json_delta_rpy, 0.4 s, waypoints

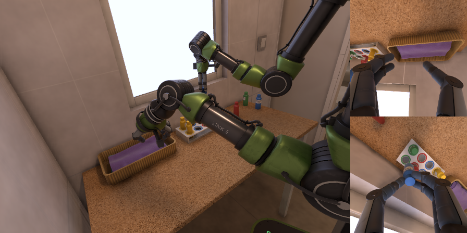R 550 -270 227, 0 1 -100, -33 94 1, 11, tips 0 -14 144, 12 15 146, -12 14 146. L 559 159 192, 44 -38 -82, 65 76 0, 60, tips 0 39 146, 12 -38 147, -12 -38 147. Base. Camera 189 519 517, 52 -72 -45, -84 -53 -13

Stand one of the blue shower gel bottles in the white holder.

{"right": {"position": {"x": 35.1, "y": 63.6, "z": -2.2}, "rotation": {"roll": -0.5, "pitch": 0.1, "yaw": 0.0}, "grip": 0.00, "thumb": {"thumb_x": 0.0, "thumb_y": 8.8, "thumb_z": -3.4}, "index": {"index_x": 0.0, "index_y": -8.8, "index_z": -3.1}, "middle": {"middle_x": 0.0, "middle_y": -7.9, "middle_z": -3.0}}, "left": {"position": {"x": 0.0, "y": -0.4, "z": 0.1}, "rotation": {"roll": 0.2, "pitch": -0.2, "yaw": -0.3}, "grip": 0.47, "thumb": {"thumb_x": 0.0, "thumb_y": 0.3, "thumb_z": 0.0}, "index": {"index_x": 0.0, "index_y": -0.4, "index_z": 0.0}, "middle": {"middle_x": 0.0, "middle_y": 0.4, "middle_z": 0.0}}, "base": {"forward": -0.7, "left": -0.5, "turn_left": 0.0}}
